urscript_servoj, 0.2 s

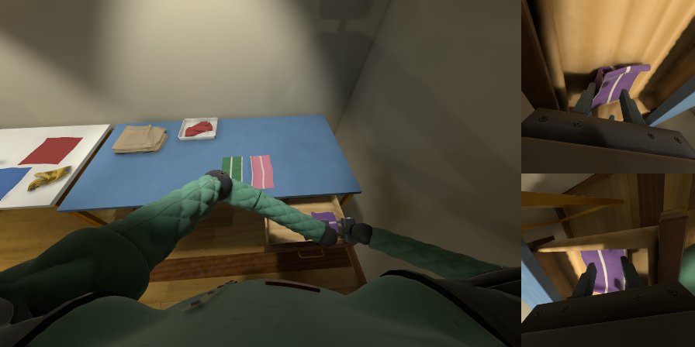R joints -14 66 -38 114 9 -42 -26, 453 -455 753, 47 1 -88, -88 0 -47, 44. L joints 55 -8 -121 86 18 -65 32, 452 -364 753, 45 -29 -84, 88 0 47, 44. Torso joints 917. Base. Camera 135 -14 1669, 61 -3 -79, -6 -100 -1
servoj([-0.2427, 1.1450, -0.6718, 1.9889, 0.1643, -0.7379, -0.4610]) # right
rq_move(153) # right
servoj([0.9546, -0.1423, -2.1061, 1.5040, 0.3102, -1.1339, 0.5635]) # left
rq_move(154) # left
set_torso([0.917])
set_base([0.000, 0.000, 0.0000])

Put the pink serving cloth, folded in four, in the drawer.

set_base([0.000, 0.000, -0.0003])
